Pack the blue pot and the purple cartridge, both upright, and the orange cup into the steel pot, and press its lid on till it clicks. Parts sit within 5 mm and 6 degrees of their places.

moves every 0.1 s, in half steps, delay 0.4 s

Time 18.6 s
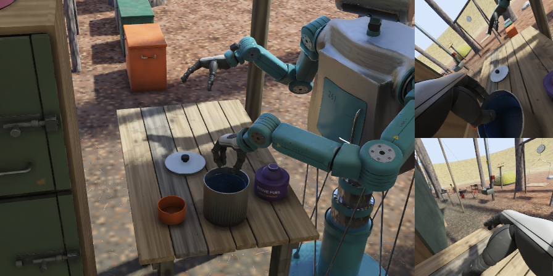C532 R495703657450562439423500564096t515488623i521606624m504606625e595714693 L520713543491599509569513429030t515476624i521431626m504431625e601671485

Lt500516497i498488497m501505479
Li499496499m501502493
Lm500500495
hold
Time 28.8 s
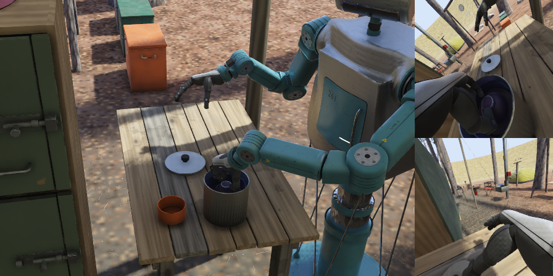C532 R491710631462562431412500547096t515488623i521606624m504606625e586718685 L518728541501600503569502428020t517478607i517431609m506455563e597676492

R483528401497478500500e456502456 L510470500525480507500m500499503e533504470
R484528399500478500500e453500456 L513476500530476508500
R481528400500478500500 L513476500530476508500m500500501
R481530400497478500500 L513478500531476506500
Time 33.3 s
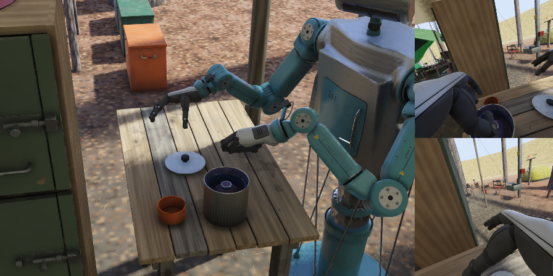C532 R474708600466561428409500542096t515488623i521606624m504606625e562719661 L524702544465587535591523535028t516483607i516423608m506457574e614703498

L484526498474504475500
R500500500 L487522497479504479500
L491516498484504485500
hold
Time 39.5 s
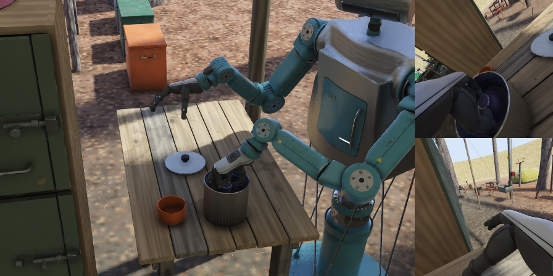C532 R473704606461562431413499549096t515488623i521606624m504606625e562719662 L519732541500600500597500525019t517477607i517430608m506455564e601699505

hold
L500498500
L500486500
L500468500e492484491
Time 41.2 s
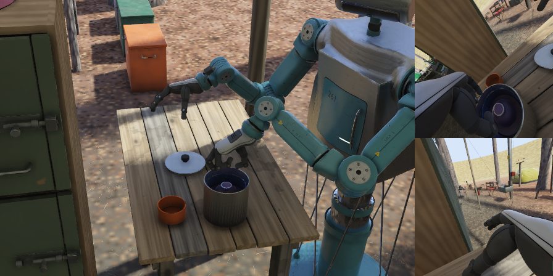C532 R473704606461562431413499549096t515488623i521606624m504606625e562719662 L519715541500600500597500525028t516483607i516423608m506456574e596692503

R504544412497470500500 L516470502526496525500
R504546412497470500500 L518470503528494526500
R505546411499470502500 L518470503528494526500
R505546411499470502500 L516470502528496526500e548526487
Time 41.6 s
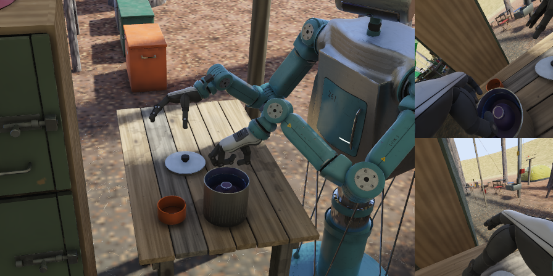C532 R474710596470562427408500538096t515488623i521606624m504606625e562719660 L520711541489599511596508527028t516483607i516423608m506456574e601695501

R504546412498472499500 L516472502528496526500e550524488
R504546412498472499500 L516472505528496526500
R504544412499470502500 L516472505528496526500
R506544416499472502500 L515472504528496526500
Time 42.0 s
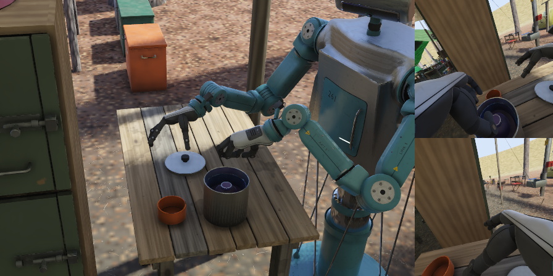C532 R475720577486561422401499517096t515488623i521606624m504606625e559718656 L523705543470591530592520533028t516483607i516423608m506456574e610701498

R503534434500478500500 L515474504528496526500
R503524454500486500500 L515474504528494526500
R500512477499492502500 L516474505528494526500
R500504493 L515472507528496526500
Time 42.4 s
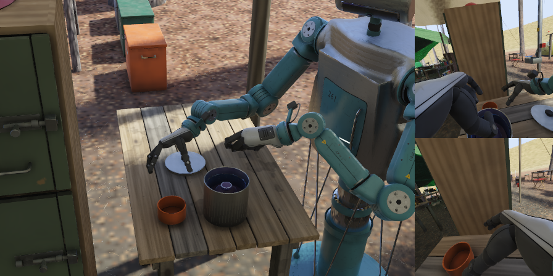C532 R477729558503560420400500496096t515488623i521606624m504606625e553715648 L526698544453575546586529541028t516483607i516423608m506456574e621706496

R500500500500500500500 L512472507528496526500
L512474507528496526500
L511480506521496521500
L508486503516496515500
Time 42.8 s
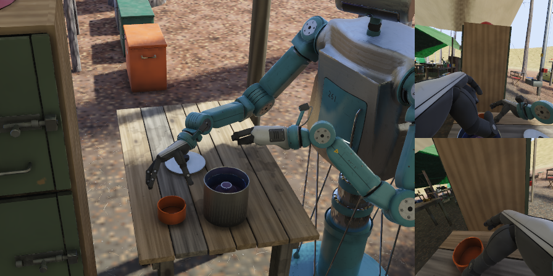C532 R477734550511560420401499486096t515488623i521606624m504606625e549711642 L528691545438554557579536550028t516483607i516423608m506456574e631713500

L504494501508498509500
hold
hold
hold
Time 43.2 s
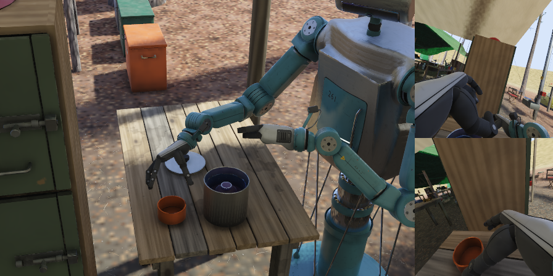C532 R478734550511559420401499486096t515488623i521606624m504606625e549711642 L531685547430533563571539559028t516483607i516423608m506456574e638720508

hold
R501518483 Lt500502501i499498501
R504536465500500497500 Lt500508508i499492508
R506546456 Lt500511514i499487517
R504542458 Lt498515515i500484515
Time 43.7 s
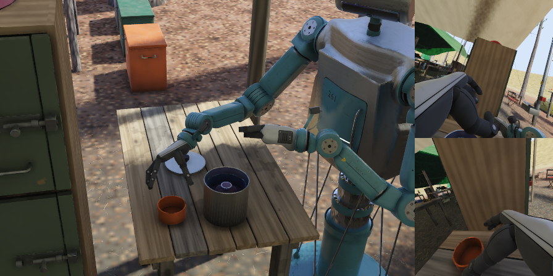C532 R478734550511560420401499486096t515488623i521606624m504606625e549711642 L531685547428529563569539560028t516483607i516423608m506456574e640721511

R505538464 Lt498517509i500488508
R505534471 Lt503517502i501488500
R503520482 Lt501510499i500491498
Lt500506498
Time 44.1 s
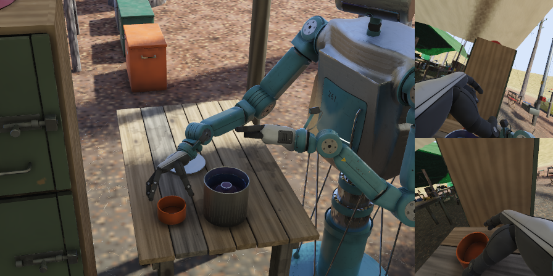C532 R478741543511559420401501486096t515488623i521606624m504606625e549710636 L531685547428530563569539560044t516492618i515411622m506456574e640721511

Lt499502499
hold
hold
hold
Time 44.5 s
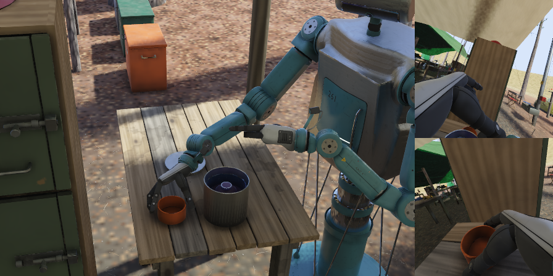C532 R479747538511559420401501486096t515488623i521606624m504606625e549708630 L531685547428530563569539560070t516510623i515396624m506456574e640721511

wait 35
R498500499t500504501i500496501m500496500
R497502500499500502500t500510501i500490501m500490500
Rt500511501i500488501m500488500
Rt500513500i500488500m500488500
Rt500503500i500501500m500499500
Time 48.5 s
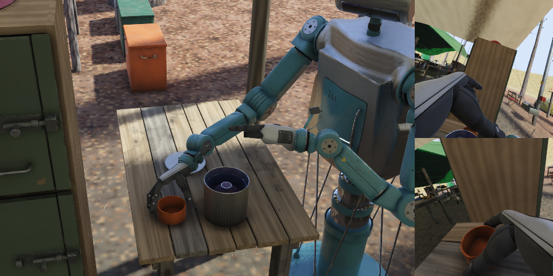C532 R479747538511559420401501486096t515488623i521605624m504606625e549708630 L531685547428530563570539560072t515512623i515395624m506456574e640721511

Rt500505501i500499500m500501500
Rt500510502i500495501m500499500
Rt501512501i500491501m500497500
Rm500496500
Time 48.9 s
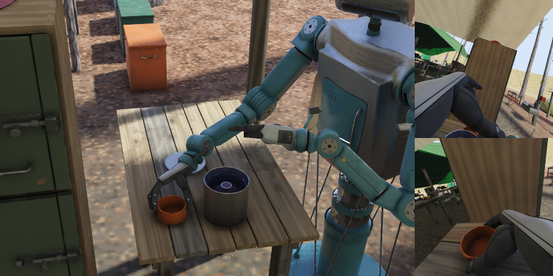C532 R479747538511559420401500486080t515499624i521593625m504594625e549708630 L531685547428530563570539560072t515512623i515395624m506456574e640721511

Rt500512501i499490501m500495500
hold
R500496500
R500476500
R500454500
R500446500
R500452500
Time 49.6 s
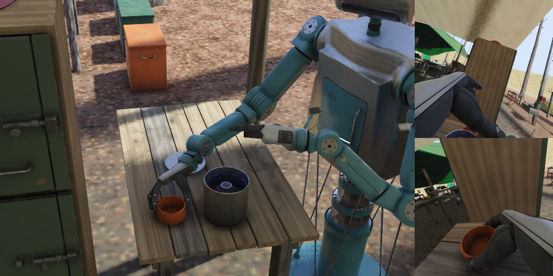C532 R479747538511559420401500486078t515500625i521594626m504594625e549708630 L531685547428530563570539560072t515512623i515395624m506456574e640721511

R500472500
hold
R500500500
hold
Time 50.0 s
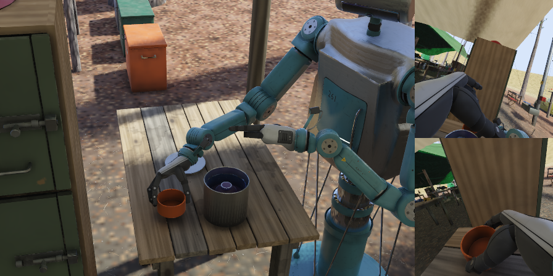C532 R479739538511559420401500486079t515500625i521594626m504594625e549709631 L531685547428529563570539560072t515512623i515395624m506456574e640721511

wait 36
R502486501496500492500
R502472501491502483500e491494508
R502460504485504473500t502512500e482490517
R502456507483506467500e476486525
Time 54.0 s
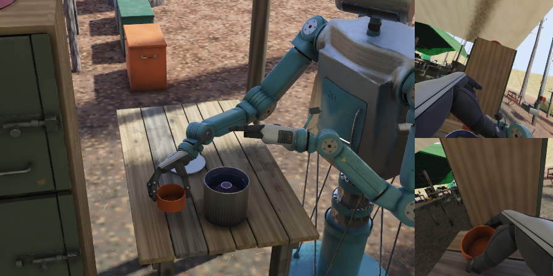C532 R479736538511559420401500486079t515500625i521594626m504594625e549709631 L531685547428530563570539560072t515512623i515395624m506456574e640721511

R502450507481506465500e475484523
R504450505481506465500e477484523
R504450505481506465500e480484520
R504452505481506465500e486490512
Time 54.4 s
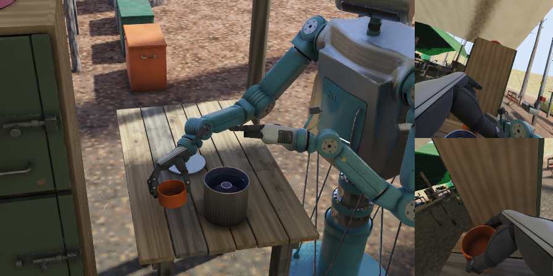C532 R479731538516552416401510488078t515500625i521594626m504594625e547708633 L531685547428529563569539560072t515512623i515395624m506456574e640721511

R504452505483506467500
R504452505483506467500t500512501i500491501
R510456507481506465500
R517466513481506465500
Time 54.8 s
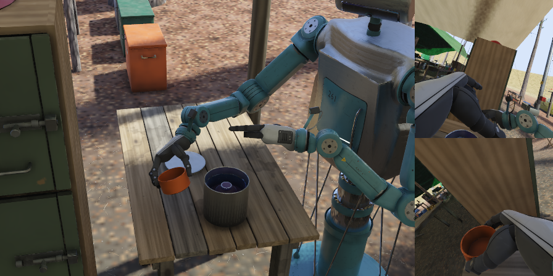C532 R480719539523535409406533489078t516500624i521594626m504594625e543705638 L531685547428529563570539560072t515512623i515395624m506456574e640721511

R527478521481506465500
R532488527481506465500
R537494531481506465500
R541496532481506465500
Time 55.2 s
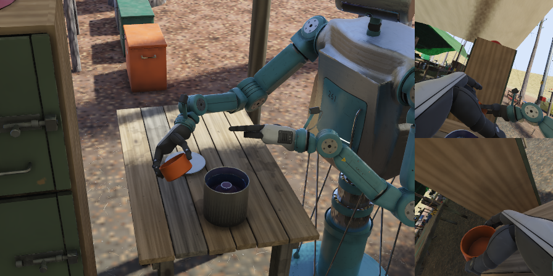C532 R482709540525517405417554488078t516500624i521593626m504594625e542704639 L531685547428530563570539560072t515512623i515395624m506456574e640721511

R543498533481506465500
R543498533480506467500
R543498533480506467500
R544496531481506465500
